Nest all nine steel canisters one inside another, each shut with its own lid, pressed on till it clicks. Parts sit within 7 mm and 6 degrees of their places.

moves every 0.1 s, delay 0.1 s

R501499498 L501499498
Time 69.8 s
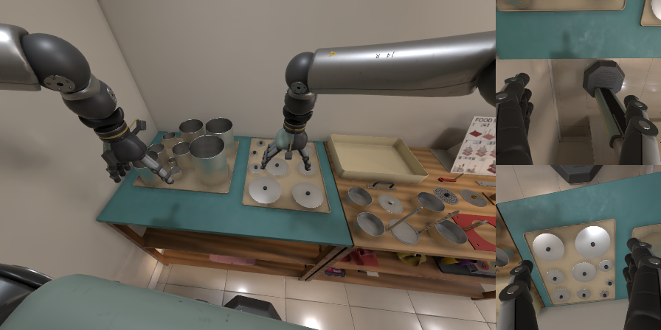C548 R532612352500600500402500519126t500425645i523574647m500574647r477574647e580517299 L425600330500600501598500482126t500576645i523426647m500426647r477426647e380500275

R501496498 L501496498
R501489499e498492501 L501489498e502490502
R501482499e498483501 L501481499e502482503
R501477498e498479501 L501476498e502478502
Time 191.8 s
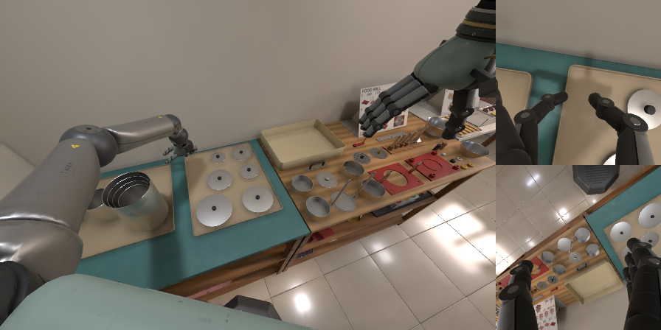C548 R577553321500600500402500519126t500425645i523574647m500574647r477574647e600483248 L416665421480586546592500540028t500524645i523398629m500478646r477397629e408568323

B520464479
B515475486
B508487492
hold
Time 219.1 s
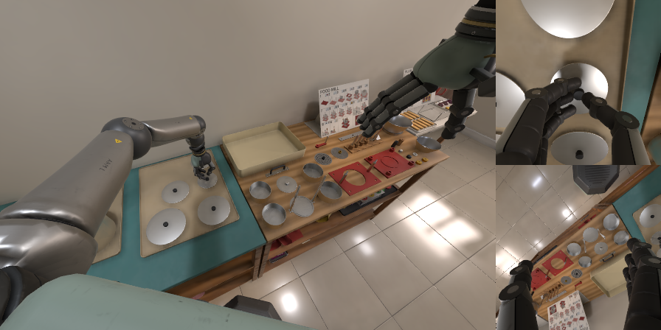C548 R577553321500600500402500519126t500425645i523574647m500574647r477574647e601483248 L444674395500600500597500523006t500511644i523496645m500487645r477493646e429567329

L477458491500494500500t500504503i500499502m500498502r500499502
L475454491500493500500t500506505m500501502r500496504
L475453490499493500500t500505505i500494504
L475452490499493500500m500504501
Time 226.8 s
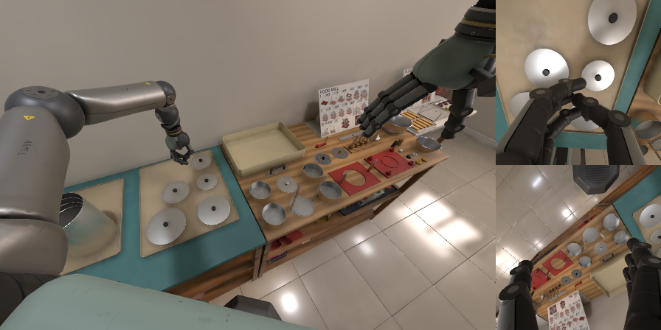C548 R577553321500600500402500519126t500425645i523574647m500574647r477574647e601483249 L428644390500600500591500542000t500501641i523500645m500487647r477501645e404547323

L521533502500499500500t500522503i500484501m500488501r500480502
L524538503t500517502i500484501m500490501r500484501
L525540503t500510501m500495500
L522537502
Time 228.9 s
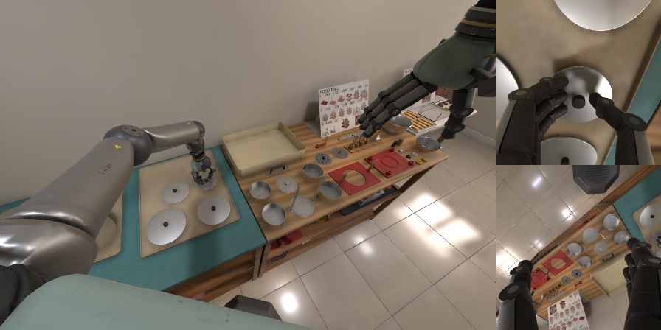C548 R577553321500600500402500519126t500425645i523574647m500574647r477574647e601483248 L443681392500600500590500543029t500524645i523478647m500477647r477478647e427572328

L500500498t500494500i500505500m500506500r500505500
L500501498t500491500i500509500m500510500r500508500
Lt500494500i500505500m500506500
Lt500494500i500505500m500507500r500505500
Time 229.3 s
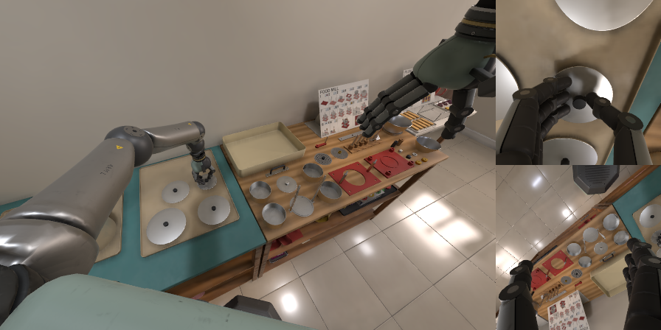C548 R577553321500600500402500519126t500425645i523574647m500574647r477574647e601483249 L443681393499600500590501543020t500518645i523484647m500481647r477483647e428572329

Lt500499499i500505500m500508499r500505500
L501502498t500498499i500502500m500505499r500501500
Lt500489495i500504498m500508497r500504498
Lt500480491i500507496m500511495r500508496
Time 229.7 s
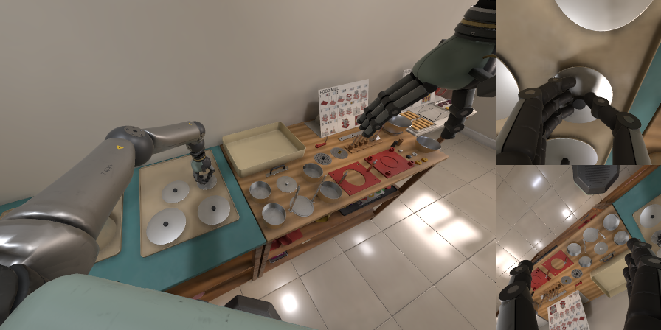C548 R577553321500600500402500519126t500425645i523574647m500574647r477574647e601483249 L443681393499600500590501543015t500517645i523488647m500484647r477488647e428572329

Lt500477489i500509496m500512495r500509496
Lt500482492
Lr500509497
Lt500486493i500501500m500510497
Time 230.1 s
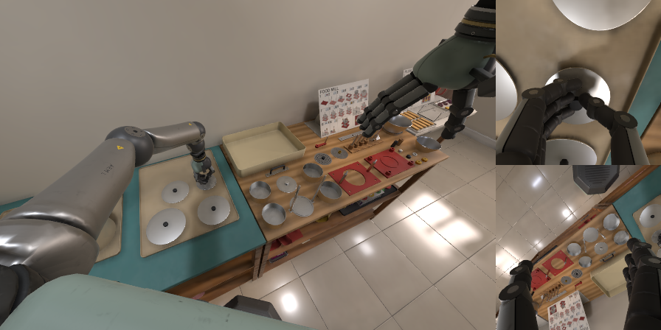C548 R577553321500600500402500519126t500425645i523574647m500574647r477574647e601483249 L444682393500600500590500543005t500509643i523496643m500487645r477489645e428572329

Lt500488494i500499500m500509497
Lt500489495i500498501r500509497
Lt500491496m500508498r500508497
L500497498i500498501m500507498
L500494498t500492496r500507497
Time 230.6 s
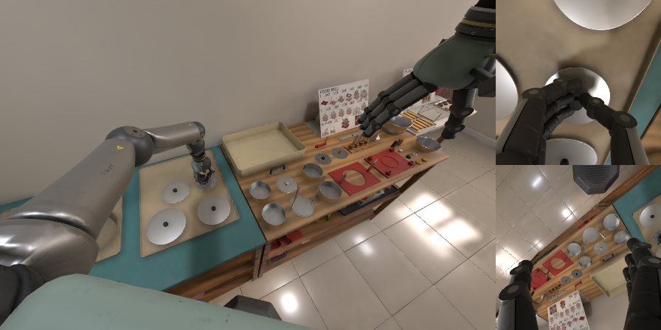C548 R577553321500600500402500519126t500425645i523574647m500574647r477574647e601483249 L443682393500600500590500543005t500510643i523495643m500487646r477489646e428572329

L500490499i500498501
L499488499t500493497m500507498
L500491499r500506498
hold
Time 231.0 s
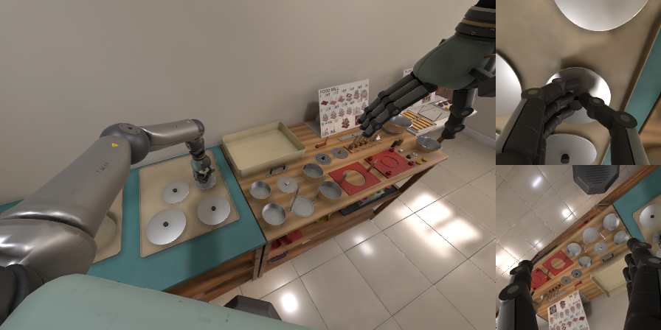C548 R577553321500600500402500519126t500425645i523574647m500574647r477574647e601483248 L443678392500600500590500543006t500510643i523494644m500487646r477489646e426570329

Lt500493497m500506498
Lt500494497i500499500
L499496498
L495484497
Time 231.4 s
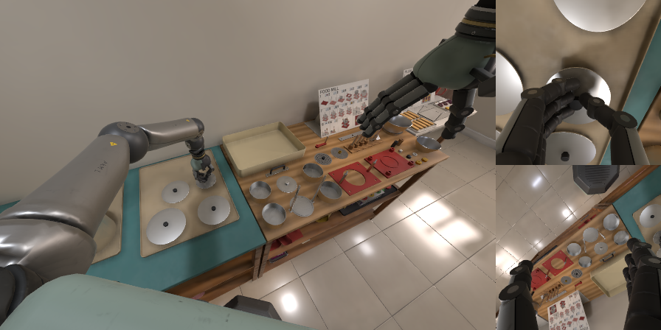C548 R577553321500600500402500519126t500425645i523574647m500574647r477574647e601483248 L444678393500600500590500543006t500510643i523493644m500487646r477489646e426569329

L490471497
L483461496
L478455495
L477454495
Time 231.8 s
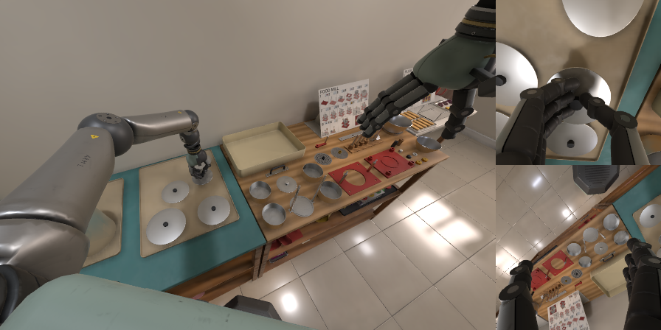C548 R577553321500600500402500519126t500425645i523574647m500574647r477574647e601483248 L439667392500600500590500543006t500510643i523492644m500487646r477489646e418562328

L477454496
L477454496
L478454496
L478455495
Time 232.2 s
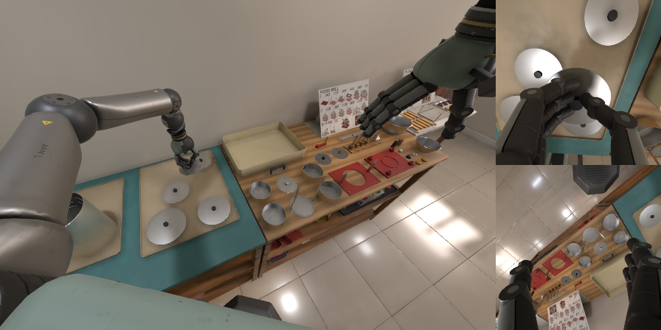C548 R577553321500600500402500519126t500425645i523574647m500574647r477574647e601483249 L429647391500600500590500543006t500510643i523492644m500487646r477489646e407550324

L479456495
L483464495e495479494
L487474496e501480497
L493485498
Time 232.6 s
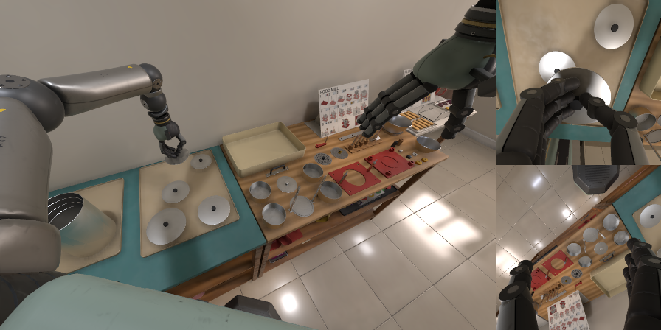C548 R577553321500600500402500519126t500425645i523574647m500574647r477574647e601483249 L420630389500600500590500543006t500510643i523492644m500487646r477489646e400540320

hold
hold
L501499498
B499501501
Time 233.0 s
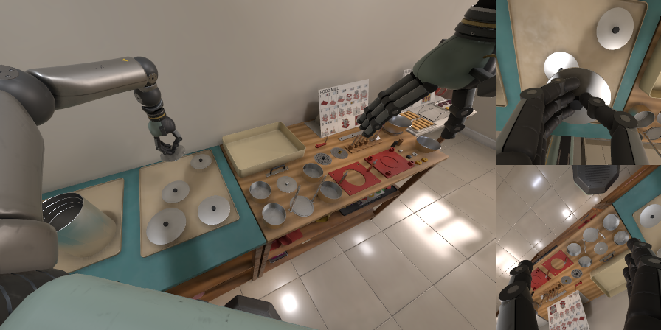C548 R577553321500600500402500519126t500425645i523574647m500574647r477574647e601483249 L418626389500600500590500544006t500510643i523492644m500487646r477489646e400537319

B495507505
B487518514
B478530523
B471538529
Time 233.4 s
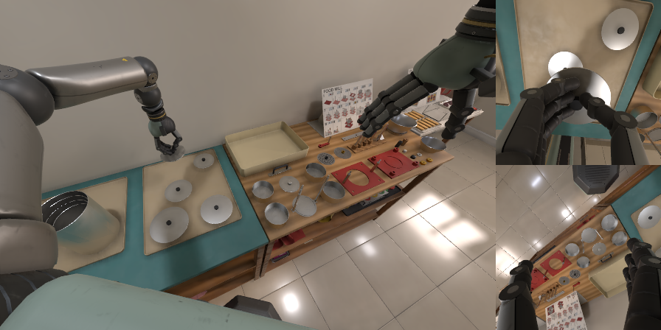C548 R577553321499600500402499519126t500425645i523574647m500574647r477574647e598483247 L417625388499600499590501543006t500510643i523492644m500487646r477489646e397536318

B467543534
B466543535
B470539531
B477530524
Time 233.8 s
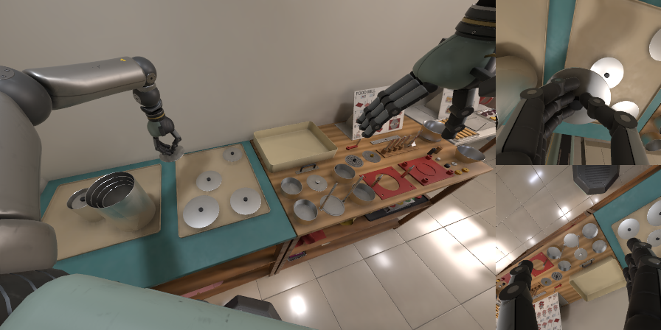C548 R577552320501600500402501519126t500425645i523574647m500574647r477574647e602483248 L418626388500600500590500544006t500510643i523492644m500487646r477489646e401536319

B486519515
B494508507
B498509507
B495520514
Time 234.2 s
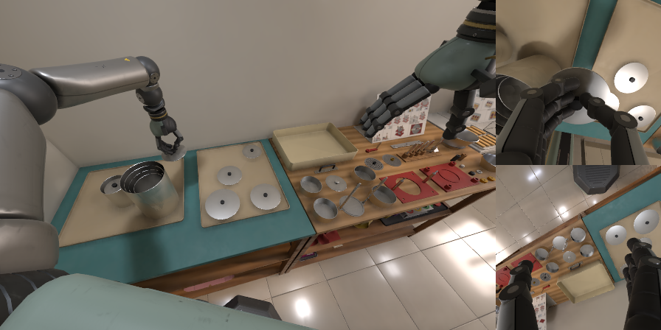C548 R579553322501600500402501519126t500425645i523574647m500574647r477574647e604483250 L420626390500600500590500543006t500510643i523492644m500487646r477489646e403537321

B490535522
B487545529
B485551533
B484553534
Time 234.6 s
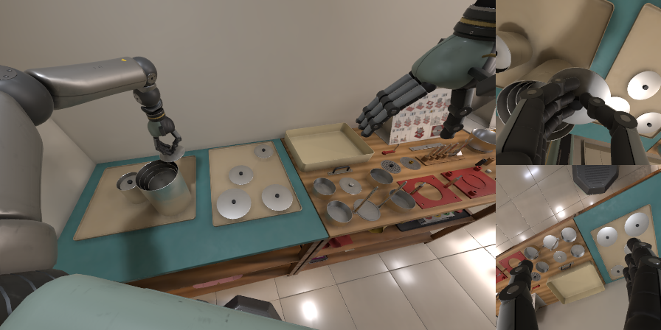C548 R576553321499600500402499519126t500425645i523574647m500574647r477574647e597482248 L416626388499600500590501544006t500510643i523492644m500487646r477489646e396536318

B486547530
B490537524
B493525517
B497511508
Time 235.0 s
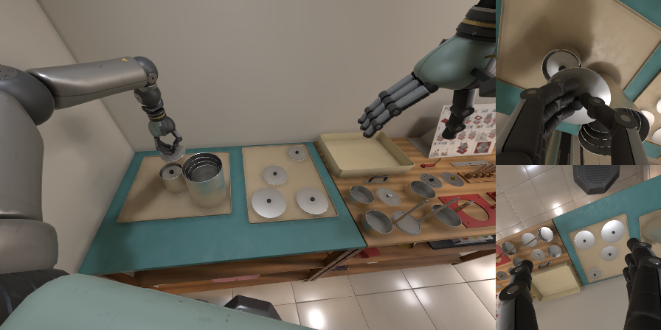C548 R579552321501600500402501519126t500425645i523574647m500574647r477574647e605483249 L420626389501600500590499544006t500510643i523492644m500487646r477489646e404536319

hold
hold
hold
hold
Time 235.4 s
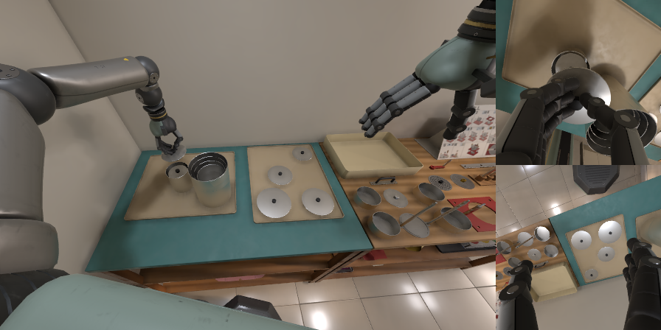C548 R578553321500600500402500519126t500425645i523574647m500574647r477574647e601483249 L419626389500600500590500543006t500510643i523492644m500487646r477489646e400536319

hold
Lt500494498m500507497r500507497
hold
hold
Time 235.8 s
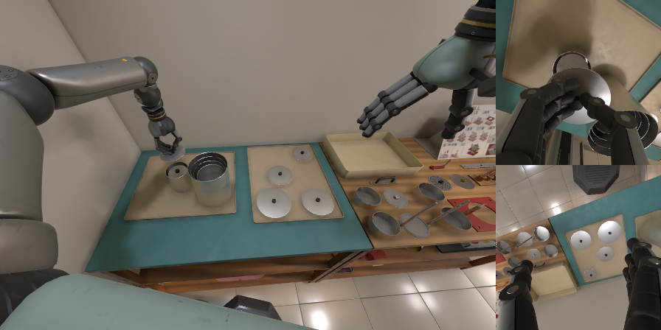C548 R577553321500600500402500519126t500425645i523574647m500574647r477574647e601483249 L418626389500600500590500544006t500510644i523492644m500487646r477489646e401537319

hold
L500513497
L497528496500499500500
L495538496
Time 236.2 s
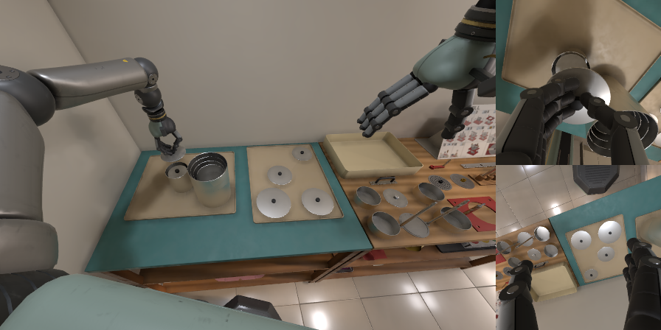C548 R577553321500600500402500519126t500425645i523574647m500574647r477574647e600483249 L418628389500600500590500543006t500511644i523492644m500488646r477490645e399538319

L495541496m500505498
L497536495501499500500
L498526496
L500513497
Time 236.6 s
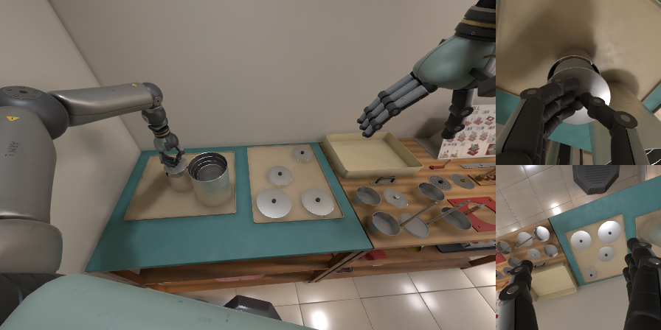C548 R577553321500600500402500519126t500425645i523574647m500574647r477574647e601483248 L416645387500600500589500545006t500511644i523492644m500487646r477489645e399546320

hold
hold
hold
L496500502
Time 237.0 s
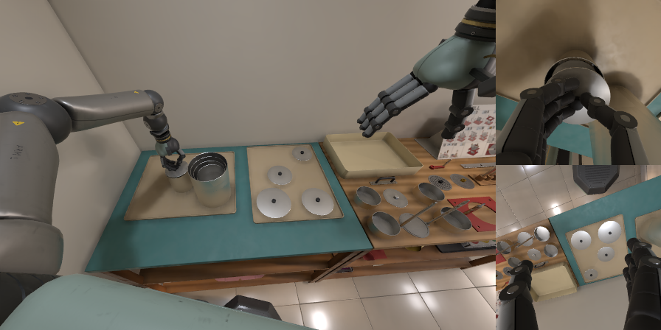C548 R577553321500600500402500519126t500425645i523574647m500574647r477574647e601483249 L416649387500600500589500545006t500511644i523492644m500487646r477489645e399548320

L492502505
L495506503
L499510500
L500510498
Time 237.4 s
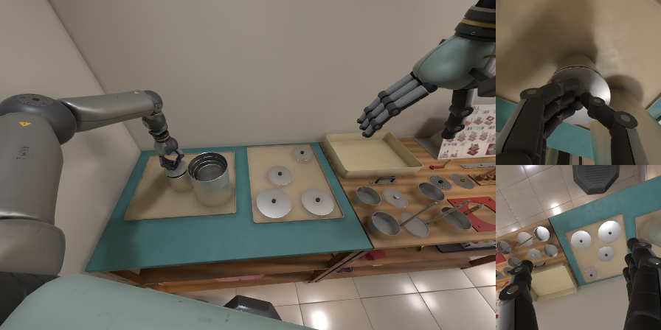C548 R577553321500600500402500519126t500425645i523574647m500574647r477574647e601483249 L414651389500600500589500545006t500511644i523492644m500487646r477489645e400550321

L500509498
L501509498
L500513498
L500513498t500491496m500505499r500504499
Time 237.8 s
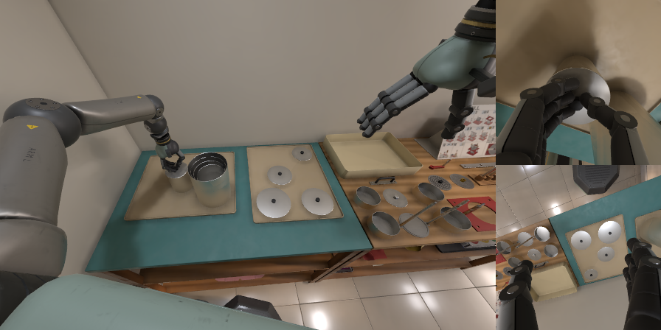C548 R577553321500600500402500519126t500425645i523574647m500574647r477574647e601483249 L414654390500600501589500545006t500511644i523492644m500487645r477489645e401552322

Lt500490496i500501500m500506499r500505499
L499513498t500489495i500502500
Li500502499m500507498r500506498
hold
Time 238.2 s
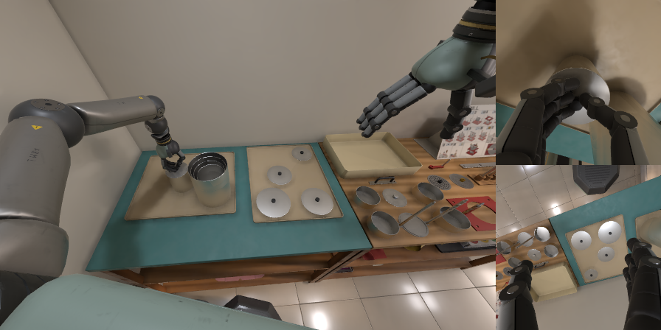C548 R577553322500600500402500519126t500425645i523574647m500574647r477574647e600483251 L414654391500600501589500545006t500510643i523493644m500487645r477489645e401552323

L499509498t500489495
L499506498t500488494m500508498r500507498
L499502498t500487494i500501500m500509498r500508498
L499500498t500490496m500507499r500506499
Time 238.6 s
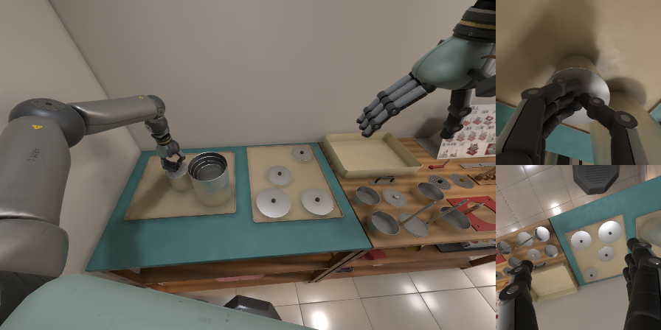C548 R577553322500600500402500519126t500425645i523574647m500574647r477574647e600483250 L414654390500600500589500545006t500509643i523495643m500486645r477489645e402552323

L499499498t500497499m500502500r500502500
Lt500501500i500499500m500499500r500500499
Li500498500r500499499
Lt500501499m500499499
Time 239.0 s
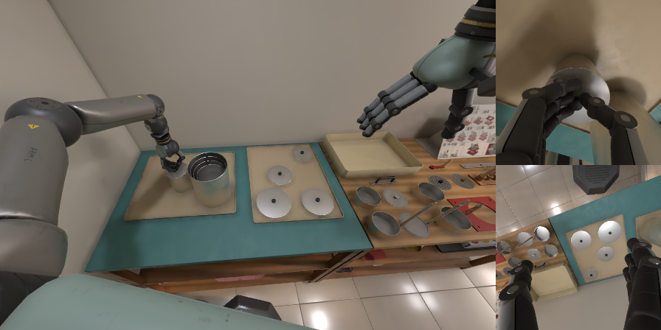C548 R577553321500600500402500519126t500425645i523574647m500574647r477574647e601483249 L414654389500600500589500545007t500511643i523495643m500486646r477488646e401551322

Li500498500m500498499r500499500
Lt500503500i500496500m500496500r500497500
Lt500507501i500491502m500494501r500494501
Lt500510501i500490502r500492501
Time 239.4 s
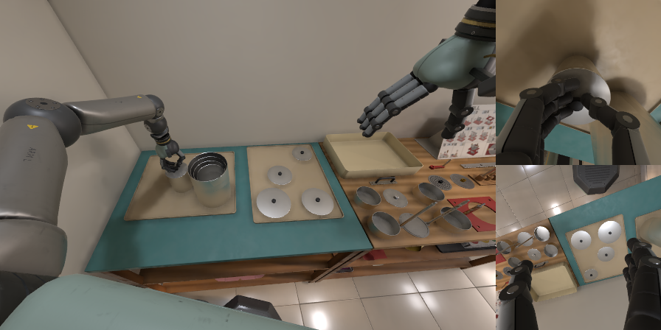C548 R577553321500600500402500519126t500425645i523574647m500574647r477574647e601483249 L414654389500600500589500545011t500512643i523493643m500484645r477486645e401551321

Lt500511501i500492502m500496501r500493501
L500499498t500510502i500494502m500496502r500494502
L500497497r500495501
L500495496t500503501m500498501r500498501
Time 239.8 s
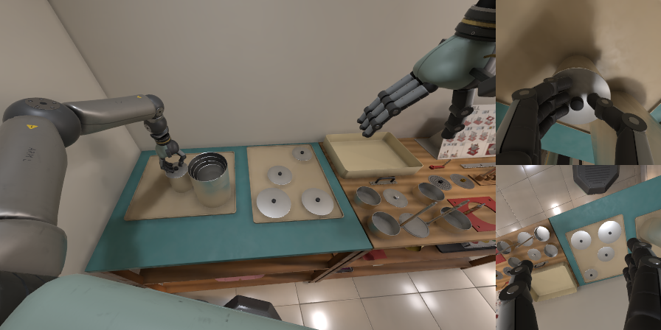C548 R577553321500600500402500519126t500425645i523574647m500574647r477574647e601483249 L414654389500600500589500545025t500523644i523483646m500480646r477480646e401551321

Lt500495499i500501500m500502500r500502500
Lt500489497i500504499m500505499r500506499
Lt500499500i500499500m500502500r500501500
Lt500500501i500499500m500501500r500501500
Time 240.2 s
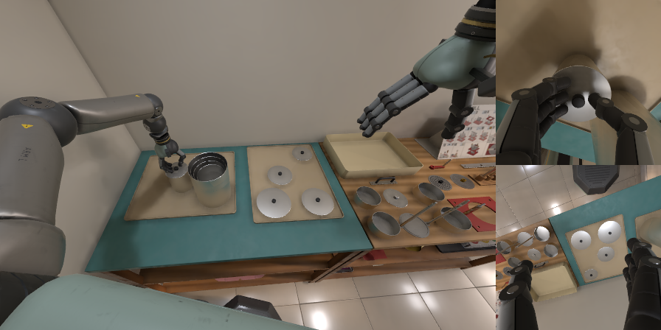C548 R577553321500600500402500519126t500425645i523574647m500574647r477574647e601483249 L414653388500600500589500545024t500521644i523482646m500480647r477480647e400551321

Li500497500m500499500
L501500498
L501502498t500499500i500501500m500502500r500502500
L500502498t500495500i500504500m500505500r500505500
hold
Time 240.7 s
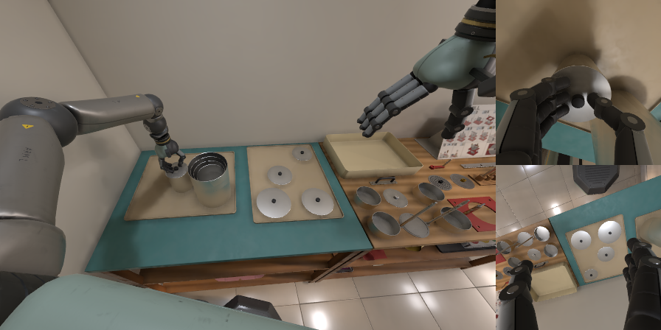C548 R577553321500600500402500519126t500425645i523574647m500574647r477574647e601483249 L414653388500600500589500545023t500521645i523480646m500481647r477481647e400551321

Lt500495500i500504500m500505500r500505500
L501500499t500495500i500504500m500505500r500505500
Lt500495500i500504500m500505500r500505500
L500501498t500494500i500504500m500501500r500505500
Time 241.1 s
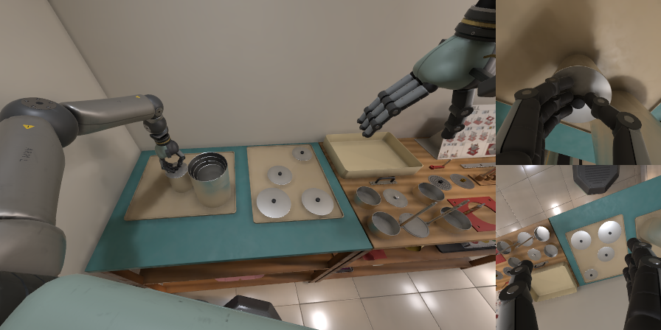C548 R577553321500600500402500519126t500425645i523574647m500574647r477574647e601483249 L414653389500600500589500545013t500517645i523485646m500486647r477487647e400551321

L500501498t500499499i500504500r500505500
Lt500500499i500504500r500505500
Li500504500r500500499
Li500504501r500499500
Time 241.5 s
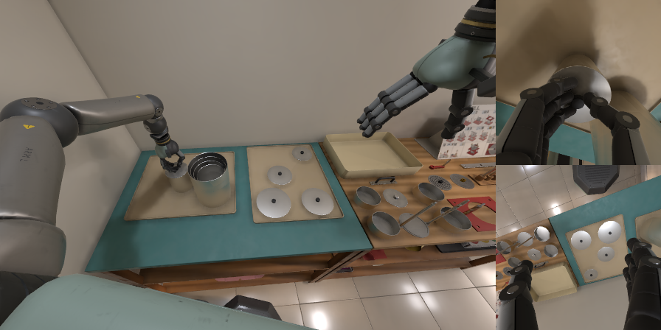C548 R577553321500600500402500519126t500425645i523574647m500574647r477574647e601483249 L414653389500600500589500545012t500516645i523491646m500486647r477492647e400551321

Li500504500r500499500
Lt500495498i500501499m500503499r500503499
Lt500484494i500506497m500508497r500508497
Lt500475487i500511494m500514494r500513494
Lt500474486i500511495m500515494r500513494
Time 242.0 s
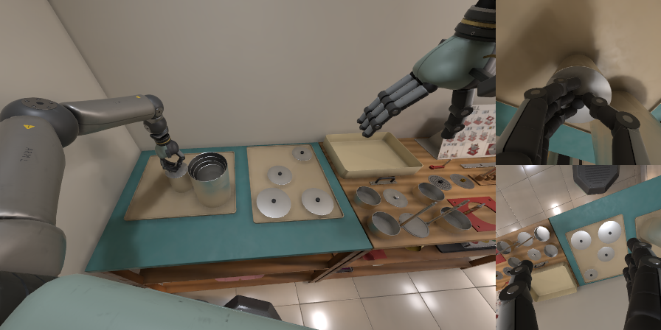C548 R577553321500600500402500519126t500425645i523574647m500574647r477574647e601483249 L414653389500600500589500545009t500513644i523496645m500487646r477493646e400551321

Li500508496m500516493r500514493
Lr500514494
Lm500517493
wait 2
L500498498
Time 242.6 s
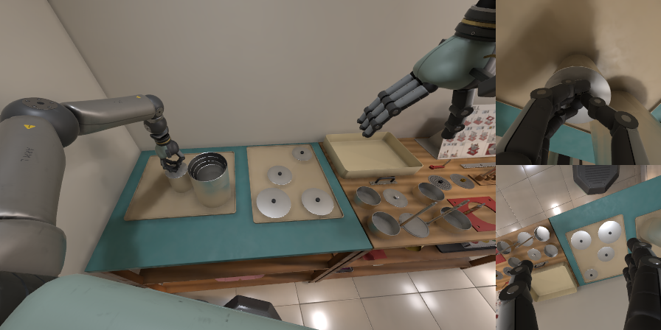C548 R577553321500600500402500519126t500425645i523574647m500574647r477574647e601483249 L414654389500600500589500545007t500512644i523506640m500487646r477494646e400551321

L500495498
L501490499499500501500
L502486500499500502500
L503488500500500502500t500478488m500519493r500515493
L502491498
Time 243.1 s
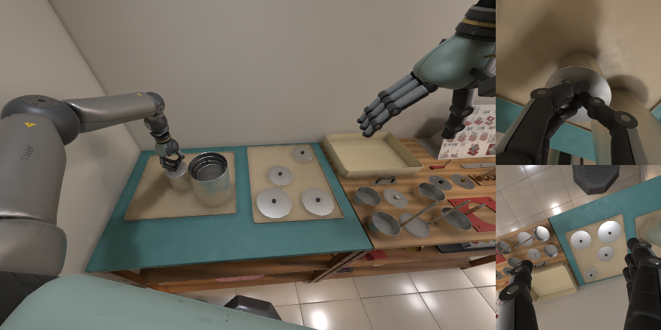C548 R577553321500600500402500519126t500425645i523574647m500574647r477574647e601483248 L414651388498600499589502545007t500510643i523506640m500486647r477493646e402550321

L501494498
Lm500520491r500516492
hold
hold
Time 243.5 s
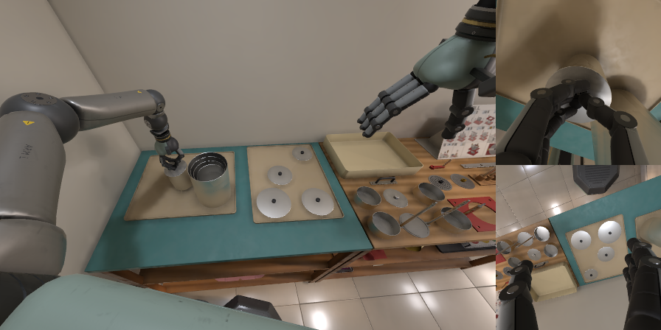C548 R577553321500600500402500519126t500425645i523574647m500574647r477574647e601483248 L414650388497600499589503545006t500510643i523506640m500486647r477493647e401549321

hold
hold
hold
Lt500480489m500521490
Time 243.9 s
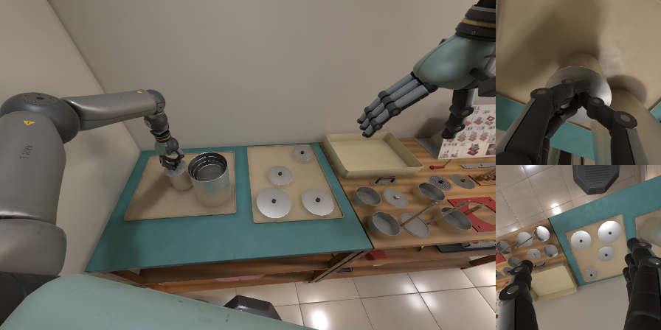C548 R577553321500600500402500519126t500425645i523574647m500574647r477574647e601483248 L414650388497600499589503545006t500510643i523506640m500486647r477493647e402549321

L501495498
L500490499499500500500
L500484499498500501500
L502477498
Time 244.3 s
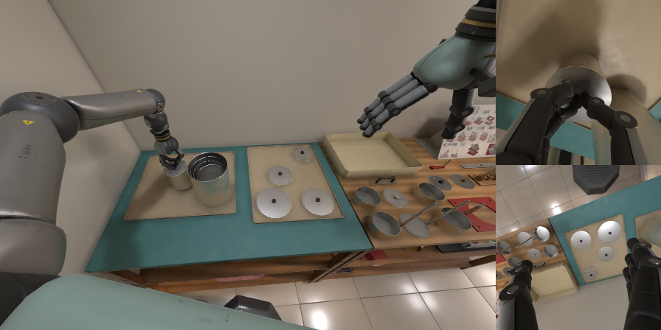C548 R577553321500600500402500519126t500425645i523574647m500574647r477574647e601483248 L414649389497600498589503545006t500510643i523506640m500486647r477493647e402548322

L504469498499500502500
L504462497498500502500
L506455497
L507450497498500501500e513474501
